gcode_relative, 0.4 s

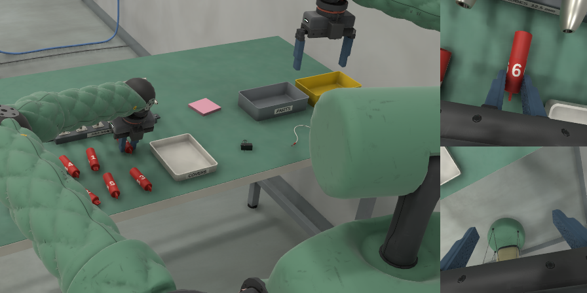R 771 -285 358, 0 0 -100, 0 -100 0, 110. L 1018 125 18, 33 6 -94, 19 -98 0, 23. Camera -316 383 911, 78 -31 -54, -32 -94 8

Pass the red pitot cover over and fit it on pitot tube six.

T1 G91 G1 X34.0 Y46.7 Z-28.6 A8.3 B-2.3 C0.1 S93.5
T2 G91 G1 X-23.9 Y-10.7 Z49.8 A-9.7 B-1.6 C0.2 S0.0
